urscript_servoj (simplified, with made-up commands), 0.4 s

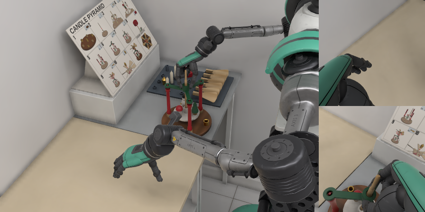R joints 9 48 -26 116 47 -55 34, 428 -143 193, -7 38 -92, 98 18 -1, 12, tips 15 27 124, 16 63 125, 7 45 62, -10 43 56, -22 41 51. L joints 63 92 -86 122 49 -41 49, 406 358 227, -1 0 -100, -100 0 1, 96, tips 15 12 123, 21 -106 124, 4 -106 125, -13 -107 122, -28 -104 102. Torso joints 442. Base. Camera 45 1028 1075, 31 -72 -62, -93 -35 -6
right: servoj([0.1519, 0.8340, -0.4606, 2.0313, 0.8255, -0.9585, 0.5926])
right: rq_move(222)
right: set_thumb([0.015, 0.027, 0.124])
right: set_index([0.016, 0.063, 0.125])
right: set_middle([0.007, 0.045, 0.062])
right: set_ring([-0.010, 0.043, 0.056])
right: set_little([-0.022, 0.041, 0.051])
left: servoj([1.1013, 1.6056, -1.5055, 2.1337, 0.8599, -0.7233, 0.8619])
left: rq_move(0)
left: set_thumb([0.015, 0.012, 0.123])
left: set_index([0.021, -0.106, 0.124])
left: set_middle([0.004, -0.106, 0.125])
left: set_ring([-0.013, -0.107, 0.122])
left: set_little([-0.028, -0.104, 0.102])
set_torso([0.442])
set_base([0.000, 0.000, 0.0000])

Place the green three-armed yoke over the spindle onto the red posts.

right: servoj([0.1424, 0.8249, -0.4700, 2.0110, 0.8139, -0.9362, 0.5825])
right: rq_move(255)
right: set_thumb([0.016, 0.040, 0.120])
right: set_index([0.017, 0.050, 0.121])
right: set_middle([0.007, 0.045, 0.063])
right: set_little([-0.021, 0.041, 0.051])
